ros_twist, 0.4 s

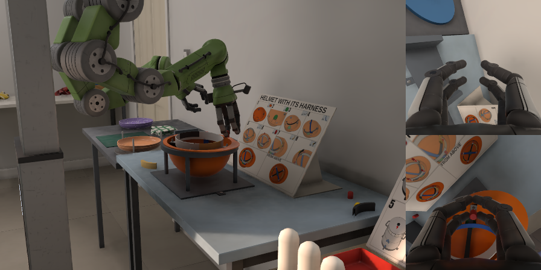R 469 -94 1001, 16 -14 -98, -66 -76 0, 0, tips 19 -8 146, 18 6 146, -18 14 147, -18 -14 146. L 547 317 1033, 74 20 -64, 67 -29 69, 26, tips 19 21 147, 18 -21 147, -18 -21 146, -18 21 147. Base. Camera -187 -1293 1293, 41 89 -22, 91 -42 -2

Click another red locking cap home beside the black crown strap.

right_twist: {linear: {x: 0.001, y: -0.002, z: -0.021}, angular: {x: 0.00, y: 0.00, z: 0.00}}
right_gripper: {position: 0.000}
right_thumb: {thumb_x: 0.000, thumb_y: 0.000, thumb_z: 0.000}
right_index: {index_x: 0.000, index_y: 0.000, index_z: 0.000}
right_middle: {middle_x: 0.000, middle_y: 0.000, middle_z: 0.000}
right_ring: {ring_x: 0.000, ring_y: 0.000, ring_z: 0.000}
left_twist: {linear: {x: 0.000, y: 0.000, z: 0.000}, angular: {x: 0.00, y: 0.00, z: 0.00}}
left_gripper: {position: 0.026}
left_thumb: {thumb_x: 0.000, thumb_y: 0.000, thumb_z: 0.000}
left_index: {index_x: 0.000, index_y: 0.000, index_z: 0.000}
left_middle: {middle_x: 0.000, middle_y: 0.000, middle_z: 0.000}
left_ring: {ring_x: 0.000, ring_y: 0.000, ring_z: 0.000}
cmd_vel: {linear: {x: 0.000, y: 0.000}, angular: {z: 0.000}}
